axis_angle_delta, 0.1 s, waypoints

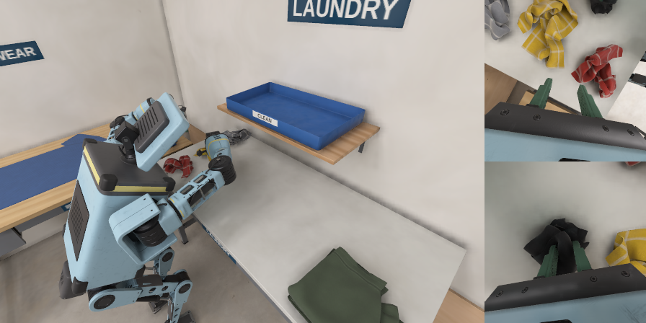R 536 88 38, -1 5 -100, 16 99 5, 30. L 504 397 162, 11 -33 -94, -94 -33 0, 50. Base. Camera 35 -859 860, 47 65 -59, 79 -62 -6

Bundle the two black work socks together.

right position: -0.9 -0.9 5.7; rotation: 0.82 -0.42 0.39 0.4; gripper: 4.3
left position: 0.0 -0.1 0.0; rotation: -0.30 0.25 0.92 0.5
base: 0.0 0.1 0.0
